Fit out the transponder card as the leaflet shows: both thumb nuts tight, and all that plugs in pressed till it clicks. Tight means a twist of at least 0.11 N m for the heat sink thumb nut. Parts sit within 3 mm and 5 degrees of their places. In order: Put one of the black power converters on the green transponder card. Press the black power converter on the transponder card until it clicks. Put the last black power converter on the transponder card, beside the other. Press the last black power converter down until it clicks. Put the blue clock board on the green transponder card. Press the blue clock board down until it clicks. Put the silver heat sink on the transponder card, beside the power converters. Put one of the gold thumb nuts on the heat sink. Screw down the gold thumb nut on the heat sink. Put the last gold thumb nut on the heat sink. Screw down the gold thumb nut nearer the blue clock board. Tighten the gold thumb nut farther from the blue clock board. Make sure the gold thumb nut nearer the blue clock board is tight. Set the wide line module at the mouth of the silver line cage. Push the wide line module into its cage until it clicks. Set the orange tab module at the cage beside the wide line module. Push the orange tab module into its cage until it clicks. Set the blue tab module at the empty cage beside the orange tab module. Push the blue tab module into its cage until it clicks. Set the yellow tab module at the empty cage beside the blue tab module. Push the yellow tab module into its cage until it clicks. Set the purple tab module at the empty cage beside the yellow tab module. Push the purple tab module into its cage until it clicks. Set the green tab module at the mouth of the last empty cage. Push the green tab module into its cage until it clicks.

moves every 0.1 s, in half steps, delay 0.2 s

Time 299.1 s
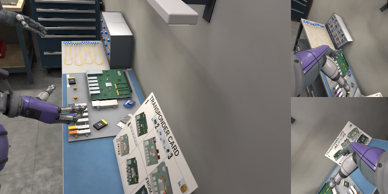C538 R452617393538527589584531455096t515488623i521606624m504606625r487607622e415654314 L384619519587527458471459414096t515512623i521394624m504394625r487393622e290657517

hold
R500494500 L500492500
R498478499e500482500 L498478499e504484498
R497460498501500498500e499466502 L497460498501500498500e503466495
R498450499e498454499 L498448499e505456496
R500446500e498444496 L500446500e511454498
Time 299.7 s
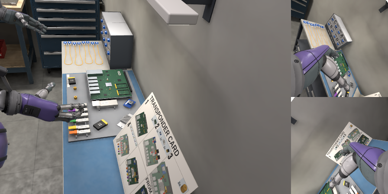C538 R452612393538526589584530455096t515488623i521606624m504606625r487607622e415650314 L384614519587526458471459413096t515512623i521394624m504394625r487393622e291653517

R500450500e496446495 L500450500e508456496
R500460500e495458497 L500460500e502460494
R502472501e494470498 L502474501e497470490
R503492502499500502500e494486501 L503492502499500502500e497484490
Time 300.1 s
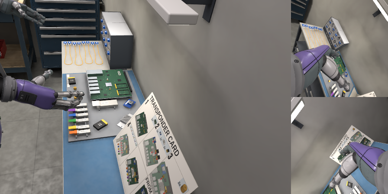C538 R452601393538526589584530455096t515488623i521606624m504606625r487607622e415638313 L384603519587526458471460413096t515512623i521394624m504394625r487393622e293644516

Re498498503 L503504502
R502504501
hold
hold
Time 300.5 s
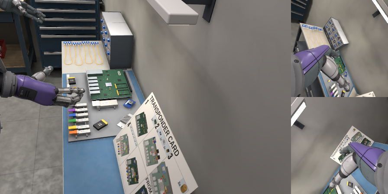C538 R453600393538527589584531455096t515488623i521606624m504606625r487607622e414637314 L384603519587527458471459414096t515512623i521394624m504394625r487393622e292642515

hold
Li499500500m500504500
Li498500500m500524497r500516501
Li496500500m501550480r500543492
Li495500500m502555456r502562465
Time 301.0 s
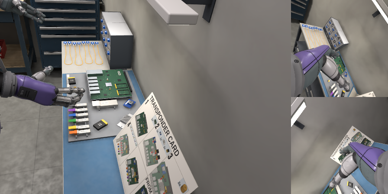C538 R453600393538527589584530455096t515488623i521606624m504606625r487607622e414637314 L384603519587527458471459414096t515512623i521394624m504397625r487394622e292642515

Lm502534457r503548448
Lm501513473
Lr501504480
Lm500501495r500501493
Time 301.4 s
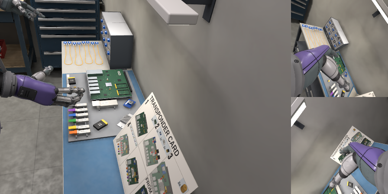C538 R452600393538527589584530455096t515488623i521606624m504606625r487607622e414637314 L384603519587527458471459414072t515512623i516396624m506455582r490459580e292642515

Lr500499495
L500500500502500501500
L501502498506502502500
L501506496510506503500
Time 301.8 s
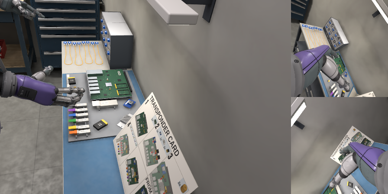C538 R452600393538527589584530455096t515488623i521606624m504606625r487607622e414637314 L384603519587527458471459414071t515512623i515396624m506456575r490460567e292642515

L501510496517510507500e489490502
L500516493523514509500e482486502
L500520493529518511500e479486502
L499526492535522513500e477486501
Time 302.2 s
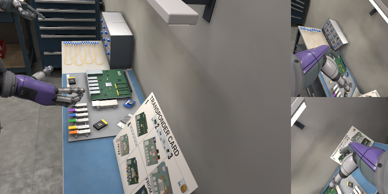C538 R453600393538527589584530455096t515488623i521606624m504606625r487607622e414637314 L384605518583534456467467412071t515512623i515396624m506456575r490459566e290640515

L496528495540524513500e473482500
L493534495543528516500e468480500
L490542497548532519500e467478498
L487546501549532520500e465478497
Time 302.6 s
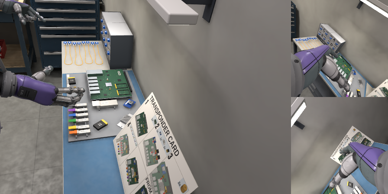C538 R453600393538527589584530455096t515488623i521606624m504606625r487607622e414637314 L384611517571554456454488412071t515512623i515396624m506456575r490459566e284637515

L482550504551536519500e459476495
L477554508552538520500e460478494
L471556514554540521500e457476492
L464558519551540521500e452474488
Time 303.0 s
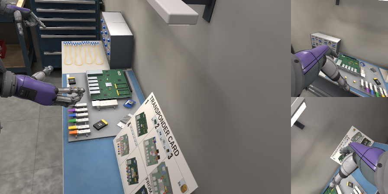C538 R453600393538527589584531455096t515488623i521606624m504606625r487607622e414637314 L380623518551578465433510426071t515512623i515396624m506456575r490459566e276632514

L459560523549540520500e452474485
L454562526549542520500e453478484
L453560528548540519500e454480482
L449556530546538518500e453480479
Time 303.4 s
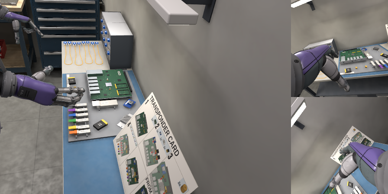C538 R453600393538527589584530455096t515488623i521606624m504606625r487607622e414637314 L371636523530594487412522457071t515512623i515396624m506456575r490459566e265627512

L446554531543538516500e455482478
L445552532540536513500e456484476
L445548532538534512500
L444546531537532514500
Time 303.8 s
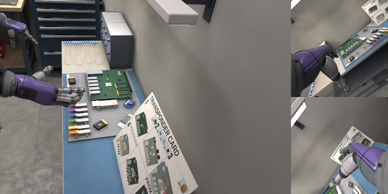C538 R452600393538527589584530455096t515488623i521606624m504606625r487607622e414637314 L359649530518598512402519491071t515512623i515396624m506456575r490459566e255623507

L444544527534530512500
L445540525532528510500e462488473
Re500498500 L449534523529524508500e467496474
L452532520527520507500
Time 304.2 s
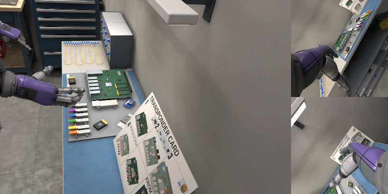C538 R453600393538527589584530455096t515488623i521606624m504606625r487607622e414637314 L347659538516593534402510518071t515512623i515396624m506456575r490459566e247619501

L457526519524518507500
L461528514520516507500
L469518512517512504500
L474514509512510504500
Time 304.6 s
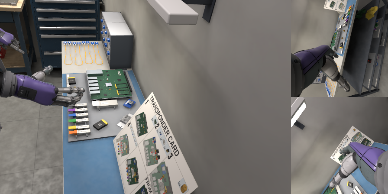C538 R452600393538527589584530455096t515488623i521606624m504606625r487607622e414637314 L337665543517586549406500534071t515512623i515396624m506456575r490459566e241618496

L481510506510508503500e490506490
L488508504506504502500e493506493
L494504501
hold
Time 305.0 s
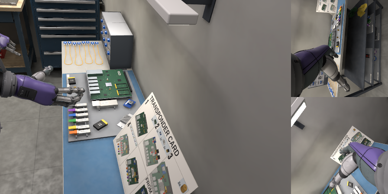C538 R452600393538527589584530455096t515488623i521606624m504606625r487607622e414637314 L332668545519581555408495540071t515512623i515396624m506456575r490459566e238618493

hold
hold
hold
B503497494
B509491482
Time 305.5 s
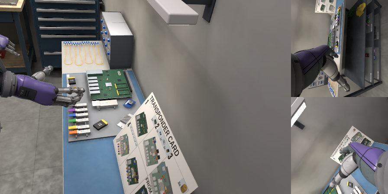C538 R452600393538527589584530455096t515488623i521606624m504606625r487607622e414637314 L332668545519581555408494540071t515512623i515396624m506456575r490459566e238618493

B516483468
B522476456
B526470447
L503498500502500501500 B528467440
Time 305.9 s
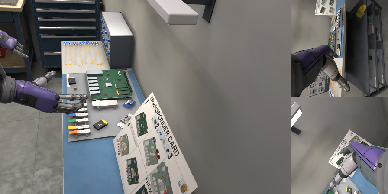C538 R460600380546527585580530448096t515488623i521606624m504606625r487607622e416637304 L353668542524581553412495548071t515512623i515396624m506456575r490459566e256618498

B530465436
B530465435
B529467439
B526470445
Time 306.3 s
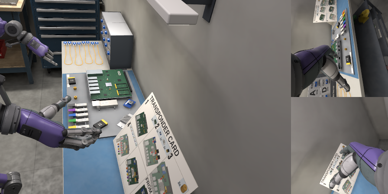C538 R475600349561527575569530434096t515488623i521606624m504606625r487607622e416637283 L400668528533581548423494563071t515512623i515396624m506456575r490459566e296618504

B522474453
B517481465
L494500501 B511488477
hold
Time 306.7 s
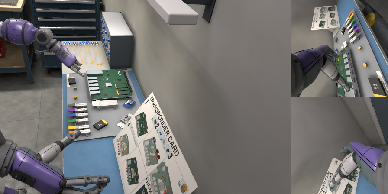C538 R482600323571527565558531425096t515488623i521606624m504606625r487607622e414637267 L434668511540581543433494574071t515512623i515396624m506456575r490459566e328618502

hold
hold
hold
hold
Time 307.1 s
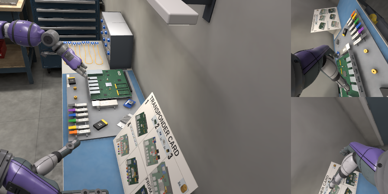C538 R482600321572526564557530424096t515488623i521606624m504606625r487607622e414637265 L436668510541581543434494575071t515512623i515396624m506456575r490459566e330618502

hold
hold
hold
B501502500
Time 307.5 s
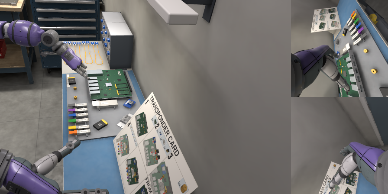C538 R482600321572527564557530424096t515488623i521606624m504606625r487607622e414637265 L437668510541581543434494575071t515512623i515396624m506456575r490459566e330618502

B505509499
B510517499
B512520498
B511518498
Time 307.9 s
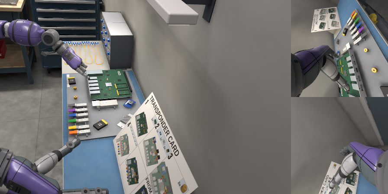C538 R483600324572526564557531424096t515488623i521606624m504606625r487607622e415637269 L438668513541581543434494575071t515512623i515396624m506456575r490459566e332618506

B507511499
hold
hold
hold
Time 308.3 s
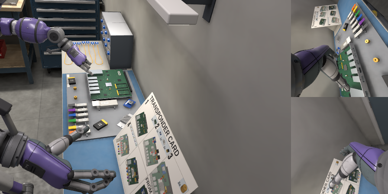C538 R485600331572527564557530423096t515488623i521606624m504606625r487607622e416637275 L440668520541581542434494575071t515512623i515396624m506456575r490459566e334618512

hold
hold
hold
hold
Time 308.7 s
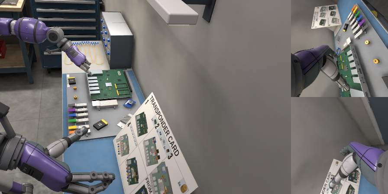C538 R485600330572527564557530423096t515488623i521606624m504606625r487607622e416637274 L440668519541581542434494575071t515512623i515396624m506456575r490459566e334618512

L492504504495490504500t500497501i500503501
L483510510490478507500t500491501i500509501
L474514516485462511500t500489501i500512501
L465518522481450513500t500489501i500509500
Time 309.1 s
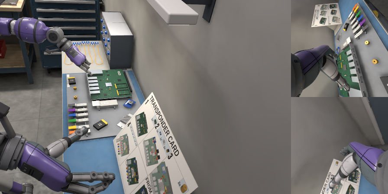C538 R485600330572527564557530423096t515488623i521606624m504606625r487607622e416637275 L438669520535584542428495570066t515509624i515400626m506456575r490459566e333618511

L460522525474444513500t500488500
L460522525473444510500t500488500i500506499
L457524526470442508500t500489500i500509500
L457526526469444505500t500491500i500510500
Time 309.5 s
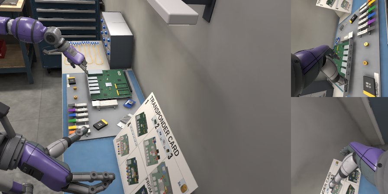C538 R485600330572527564557530423096t515488623i521606624m504606625r487607622e416637275 L429674525511593536407496538045t515494625i515411626m506456575r490459566e330616510

L459530527472444502500t500497500i500504500e484498491
L463532525474446499500t500498500i500504500e484500491
L472532519476454495500t500498500e486498492
L478532514479460495500i500505499m500500499
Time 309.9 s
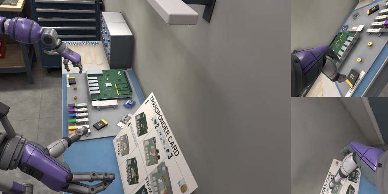C538 R485600330572527564557530424096t515488623i521606624m504606625r487607622e416637275 L420680530498599517400499497034t515486625i515420626m506456575r490459566e326615508

L486528510483466496500t500499500i500501500
L493524507488474496500t500499500
L497518505491482496500
L499512502494488498500
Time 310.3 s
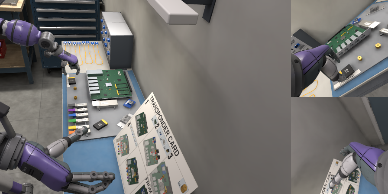C538 R485600330572527564557530423096t515488623i521606624m504606625r487607622e416637275 L416687532499600503404500472031t515485625i515422626m506456574r490459566e325614507

Lm500500501
hold
hold
hold
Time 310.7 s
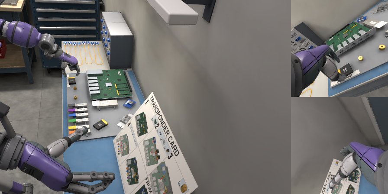C538 R485600330572527564557530423096t515488623i521606624m504606625r487607622e416637275 L416688532500600500406500467030t515484625i515422626m506456575r490459566e325614508

hold
L500512500
L498524499
L499528502
L499528502500500497500
L500526500
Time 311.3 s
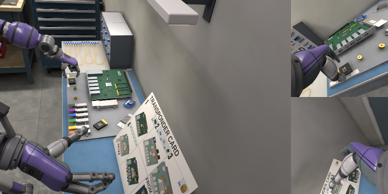C538 R485600330572527564557530423096t515488623i521606624m504606625r487607622e416637275 L416692532500600500406500467030t515484625i515422626m506456575r490459566e327615508

L500522500
L500514500
L500508500
hold
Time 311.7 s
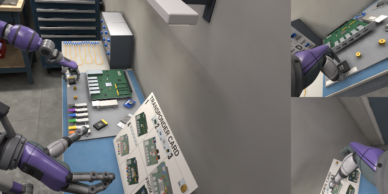C538 R485600330572527564557530423096t515488623i521606624m504606625r487607622e416637275 L416697532501600500406501467030t515484625i515422626m506456575r490459566e328615509

hold
L500500500
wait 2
Lt500495500i500506500
hold
Lt500495500i500506500
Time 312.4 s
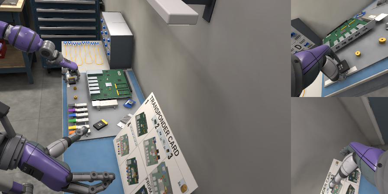C538 R485600330572527564557530423096t515488623i521606624m504606625r487607622e416637275 L416697532501600500406501467029t515483625i515423626m506456575r490459566e328616509

Lt500499499i500502499
Lt500493498i500507498m500500498r500500499
Lt500491498i500508498m500500497r500500497
Lt500492499i500508499m500500497
Lt501492499i501508499m500500497r500500497
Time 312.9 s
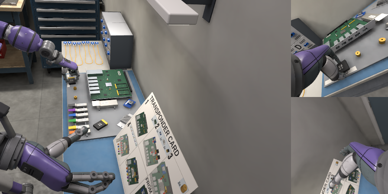C538 R485600330572527564557530423096t515488623i521606624m504606625r487607622e416637275 L416697532501600500406501467021t515478624i515430625m506456574r490459565e328616509

L500490500t501491499i501509499m500500497r500500497
L500470500t501489498i502511498m500500497
L507446497500490500500t501487498i502513497m500500497r500499497
L521424495500474500500t501486497i502514496m500500497e489502495
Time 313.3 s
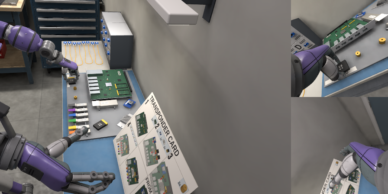C538 R485600330572527564557530423096t515488623i521606624m504606625r487607622e416637275 L416696532501600500406501467019t515478624i515430625m506456570r490459561e327615509

L545426488499462502500t501485497i501515496m500500497r500499498
L573448480499454502500t501483496i501516495m500500497r500499498
L592474474500450500500
L602490474503448500500t501482496i502517496m500499498r500499498
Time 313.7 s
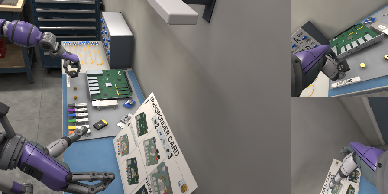C538 R484600330572526564557530423096t515488623i521606624m504606625r487607622e416637275 L423681530500600499415500447019t515477624i515431625m506456566r490458559e331617511

L603498472503448500500
L604500471501448498500
L601500471500450500500
L604500471500450500500e653530488
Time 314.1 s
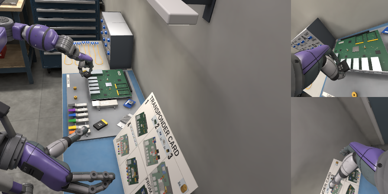C538 R485600330572527564557530423096t515488623i521606624m504606625r487607622e416637275 L444679524501600500441501419019t515477624i515431625m506455564r490457556e358626517

L603502472500448500500e649520473
L601500471502448501500
L601502471502450501500
L597506473501452498500
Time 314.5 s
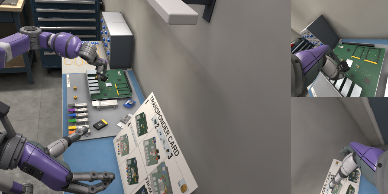C538 R485600330572527564557530423096t515488623i521606624m504606625r487607622e416637275 L466679518501600500476500403019t515477624i515431625m506455563r490457556e391631511

L586512475501456498500
L574524479502460501500
L553534484502468501500
L529542491501478498500
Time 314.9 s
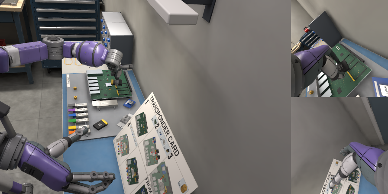C538 R485600330572527564557530423096t515488623i521606624m504606625r487607622e416637275 L486681512500600500511500401019t515477624i515431625m506455563r490457556e416634494

L510538500501488498500
L502528501
L500516500
hold
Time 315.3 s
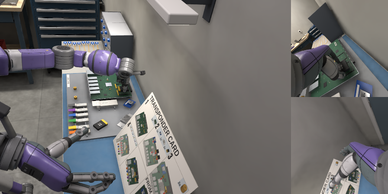C538 R485600330572527564557530423096t515488623i521606624m504606625r487607622e416637275 L492689511500600501526501403019t515477624i515431625m506455563r490457556e423636486

hold
hold
Lt500483496i503518495m500500499
hold
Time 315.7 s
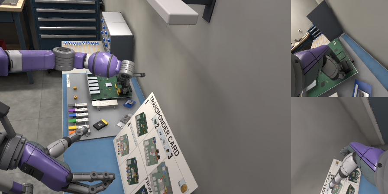C538 R485600330572527564557530423096t515488623i521606624m504606625r487607622e416637275 L492690511500600501525501403019t515477624i515431625m506455563r490457556e423637486

hold
L500504503
L501508506500498500500
L502508504
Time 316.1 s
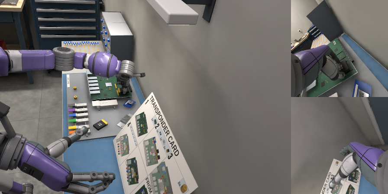C538 R485600330572527564557530423096t515488623i521606624m504606625r487607622e416637275 L492690511500600501525501403019t514477624i515431625m506455563r490457556e423637486

L502506501
L500506500
L498508499
hold
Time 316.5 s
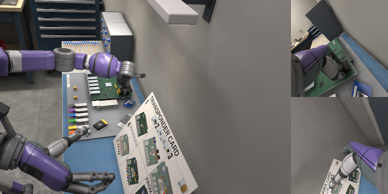C538 R485600330572527564557530423096t515488623i521606624m504606625r487607622e416637275 L492692511500600501526501403019t514477624i515431625m506455563r490457556e423638485

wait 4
L499500502
L499496502
L500494500
L500492500
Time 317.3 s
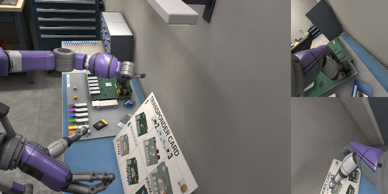C538 R485600330572527564557530423096t515488623i521606624m504606625r487607622e416637275 L492692511500600501526501403019t514477624i515431625m506455563r490457556e423638485

Lt502483496i502517495
hold
L500500500
hold
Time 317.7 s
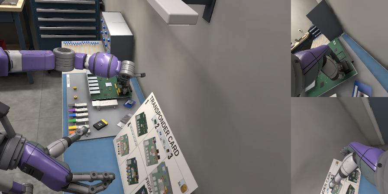C538 R485600330572527564557530423096t515488623i521606624m504606625r487607622e416637275 L492691511500600501526501403019t514477624i515431625m506455563r490457556e423637485

hold
L502500501499498502500
L504502501499494504500
L504502501
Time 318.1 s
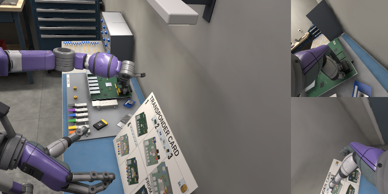C538 R485600330572527564557530423096t515488623i521606624m504606625r487607622e416637275 L492691511500600501527501404019t514477624i515431625m506455563r490457556e424637485

L503504500
L499506502
L498508499
hold
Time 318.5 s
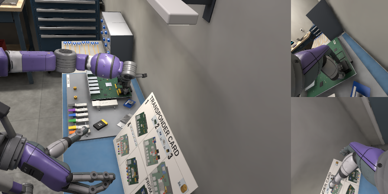C538 R485600330572527564557530423096t515488623i521606624m504606625r487607622e416637275 L493692511498600501529501404019t515477624i515431625m506455563r490457556e426637482

L500504500
hold
hold
hold
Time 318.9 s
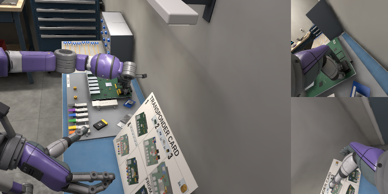C538 R485600330572527564557530423096t515488623i521606624m504606625r487607622e416637275 L493692511498600501529501404019t515477624i515431625m506455563r490457556e426637482

L497500500
L497496500
L500494500
L500492500
